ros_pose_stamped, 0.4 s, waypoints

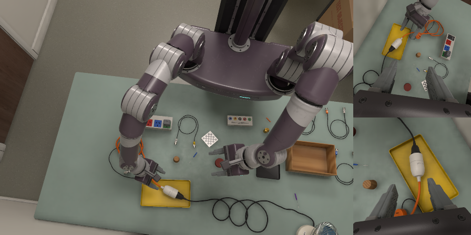R 530 -192 99, 14 48 -86, 99 -14 9, 62. L 440 4 334, 14 -54 -83, -94 -34 6, 60. Base. Camera 579 -98 1175, -30 -8 -95, -25 97 0
right_pose: {position: {x: 0.5297, y: -0.1921, z: 0.0986}, orientation: {x: -0.721, y: -0.642, z: -0.223, w: 0.137}}
right_gripper: {position: 0.0616}
left_pose: {position: {x: 0.4396, y: 0.0038, z: 0.3337}, orientation: {x: 0.788, y: -0.544, z: 0.220, w: 0.189}}
left_gripper: {position: 0.0597}
base: {forward: 0.0000, left: 0.0000, turn_left: 0.000}

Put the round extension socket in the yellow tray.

right_pose: {position: {x: 0.4838, y: -0.2250, z: 0.1591}, orientation: {x: -0.720, y: -0.645, z: -0.214, w: 0.143}}
left_pose: {position: {x: 0.4395, y: 0.0038, z: 0.3338}, orientation: {x: 0.788, y: -0.544, z: 0.220, w: 0.188}}
base: {forward: 0.0001, left: 0.0001, turn_left: 0.000}
